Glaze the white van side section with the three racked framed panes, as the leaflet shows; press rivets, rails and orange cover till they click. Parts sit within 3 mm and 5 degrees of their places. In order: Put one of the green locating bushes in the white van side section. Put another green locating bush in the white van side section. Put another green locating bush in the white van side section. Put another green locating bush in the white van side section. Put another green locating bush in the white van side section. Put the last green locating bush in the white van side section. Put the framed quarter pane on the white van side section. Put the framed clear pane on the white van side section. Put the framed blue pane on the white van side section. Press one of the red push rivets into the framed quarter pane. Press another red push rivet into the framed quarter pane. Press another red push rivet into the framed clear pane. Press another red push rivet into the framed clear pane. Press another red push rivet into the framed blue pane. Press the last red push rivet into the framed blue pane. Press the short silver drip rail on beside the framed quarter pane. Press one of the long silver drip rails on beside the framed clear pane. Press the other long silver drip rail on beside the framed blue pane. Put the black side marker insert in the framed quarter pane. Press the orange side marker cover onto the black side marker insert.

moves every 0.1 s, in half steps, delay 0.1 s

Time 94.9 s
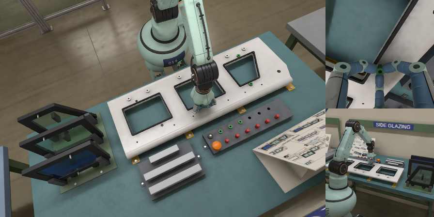C561 R523704358500600501541501409013t500486632i513507632m487507632e504585422

hold
hold
Rt500502499i497498498m502499499
R500500498t500501500i499500500m501500500
Rt500498500i502501500m498501500
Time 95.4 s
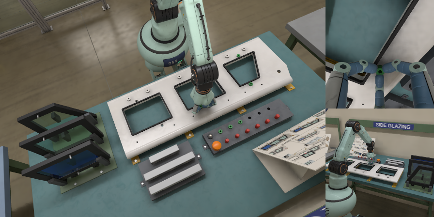C561 R523704358500600501541501409014t500486632i513507632m487507632e504585422

Rt500497500i503501500m498501500
hold
hold
hold
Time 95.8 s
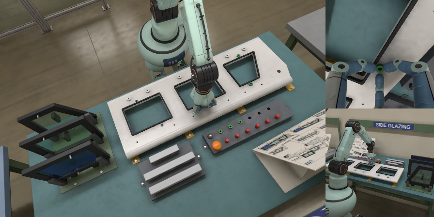C561 R523704358500600501541501409019t500483632i516508632m485508632e504585422

hold
Ri499500500
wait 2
R506482499t500495500i504502500m496502500
R517464494i504503500m496503500
R543468482
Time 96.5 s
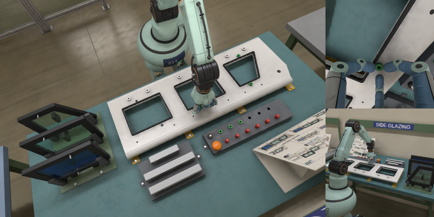C561 R524700358500600500541500409025t500479632i518510632m483510632e504584424

R569482470
R586492464t500499501
R588498464
R588500464m499500500
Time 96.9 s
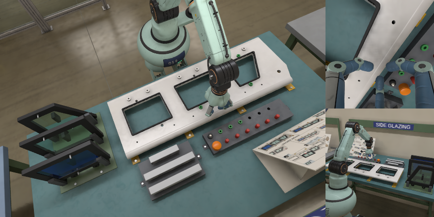C561 R541697351499600501541501409028t500477633i519511632m481511632e511590419

R590502463
R588504464
R582510465
R560526474
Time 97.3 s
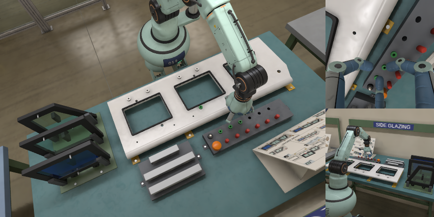C561 R560698343499600501541501409029t500477633i519511632m480511632e521601412

R537544483
R517548492
R506546499
R500542502
